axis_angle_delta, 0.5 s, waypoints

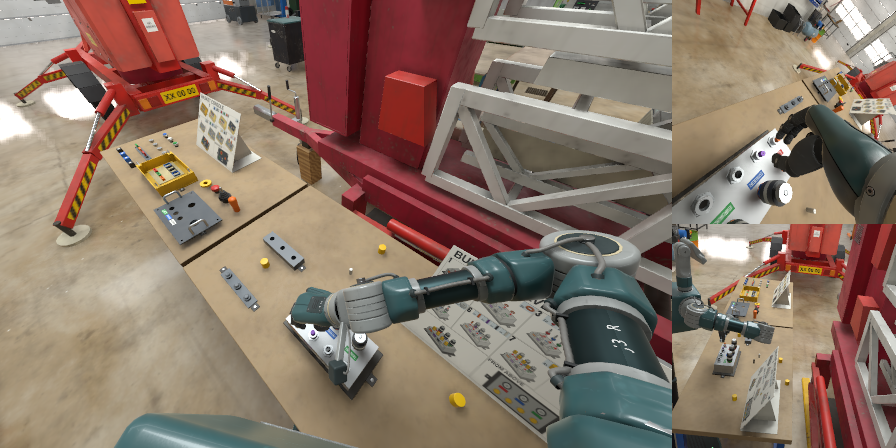R 283 103 175, 5 5 -100, 11 99 5, 22, tips 15 28 125, 24 65 125, 6 65 125, -10 40 66, -22 39 59. Base. Camera 129 12 735, 64 13 -76, 19 -98 0

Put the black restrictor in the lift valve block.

position: 0.0 0.1 0.0; gripper: 2.2; thumb: 0.0 0.1 0.0; index: 0.0 0.0 0.0; middle: 0.0 0.0 0.0; ring: 0.0 0.0 0.0; little: 0.0 0.0 0.0
base: 1.9 5.8 -4.6
